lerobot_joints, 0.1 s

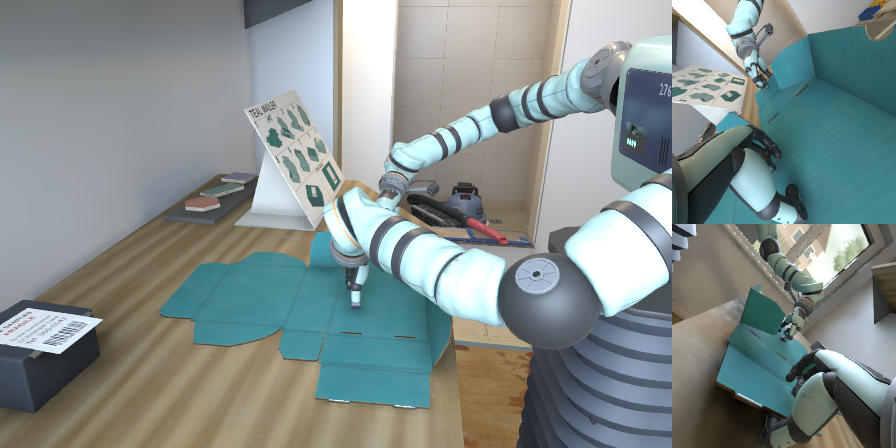R joints 37 66 -52 96 132 -41 -58, 462 -215 12, 11 29 -95, 34 89 31, 26, tips 13 13 91, 13 66 92, 6 36 63. L joints 54 26 -49 78 94 -74 -16, 498 12 -1, 0 1 -100, -15 99 1, 24, tips 12 -14 90, 14 -64 90, 5 -37 61. Torso joints 275. Base. Camera 446 764 416, 11 -93 -35, -99 -12 0
{"right_j1.pos": 37.3, "right_j2.pos": 66.4, "right_j3.pos": -51.9, "right_j4.pos": 95.9, "right_j5.pos": 132.4, "right_j6.pos": -41.0, "right_j7.pos": -57.5, "right_grip.pos": 32, "right_thumb_x.pos": 13.2, "right_thumb_y.pos": 12.6, "right_thumb_z.pos": 91.0, "right_index_x.pos": 13.3, "right_index_y.pos": 65.6, "right_index_z.pos": 91.5, "right_middle_x.pos": 5.6, "right_middle_y.pos": 36.5, "right_middle_z.pos": 62.7, "left_j1.pos": 53.7, "left_j2.pos": 26.3, "left_j3.pos": -48.6, "left_j4.pos": 78.3, "left_j5.pos": 93.7, "left_j6.pos": -73.6, "left_j7.pos": -16.1, "left_grip.pos": 29, "left_thumb_x.pos": 12.1, "left_thumb_y.pos": -14.1, "left_thumb_z.pos": 89.9, "left_index_x.pos": 13.6, "left_index_y.pos": -63.9, "left_index_z.pos": 89.7, "left_middle_x.pos": 5.0, "left_middle_y.pos": -36.8, "left_middle_z.pos": 61.2, "t1.pos": 275.2, "forward.pos": 0.0, "left.pos": 0.0, "turn_left.pos": 0.0}

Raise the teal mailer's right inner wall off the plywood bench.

{"right_j1.pos": 37.6, "right_j2.pos": 66.5, "right_j3.pos": -51.8, "right_j4.pos": 96.0, "right_j5.pos": 132.6, "right_j6.pos": -41.3, "right_j7.pos": -57.2, "right_grip.pos": 31, "right_thumb_x.pos": 13.2, "right_thumb_y.pos": 13.6, "right_thumb_z.pos": 90.0, "right_index_x.pos": 13.3, "right_index_y.pos": 65.5, "right_index_z.pos": 91.6, "right_middle_x.pos": 5.6, "right_middle_y.pos": 36.5, "right_middle_z.pos": 62.8, "left_j1.pos": 53.0, "left_j2.pos": 25.3, "left_j3.pos": -48.6, "left_j4.pos": 76.5, "left_j5.pos": 93.6, "left_j6.pos": -72.7, "left_j7.pos": -18.0, "left_grip.pos": 30, "left_thumb_x.pos": 12.7, "left_thumb_y.pos": -13.9, "left_thumb_z.pos": 90.1, "left_index_x.pos": 13.8, "left_index_y.pos": -64.9, "left_index_z.pos": 91.7, "left_middle_x.pos": 5.0, "left_middle_y.pos": -36.8, "left_middle_z.pos": 61.3, "t1.pos": 274.5, "forward.pos": 0.0, "left.pos": 0.1, "turn_left.pos": 0.0}
